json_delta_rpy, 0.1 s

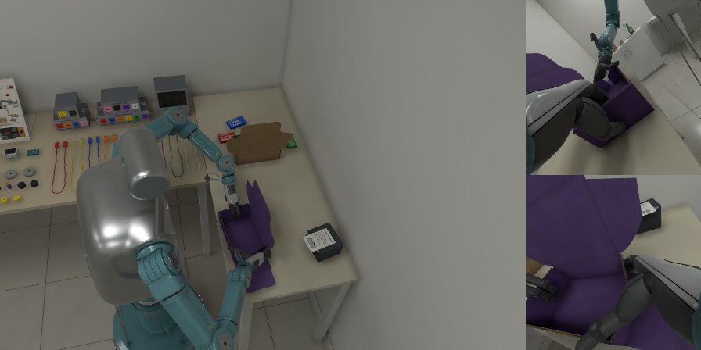R 422 -79 840, -1 86 -51, 96 -13 -25, 96, tips 25 -35 109, 21 125 110, 4 126 111. L 424 102 833, -1 -32 -95, 1 95 -32, 14, tips 14 -31 124, 20 -59 124, 5 -61 123. Base. Camera 60 -867 2387, 28 56 -78, 92 -38 6

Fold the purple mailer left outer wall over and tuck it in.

{"left": {"position": {"x": 0.0, "y": -1.4, "z": -3.3}, "rotation": {"roll": 4.9, "pitch": -0.1, "yaw": 0.0}, "grip": 0.00}}
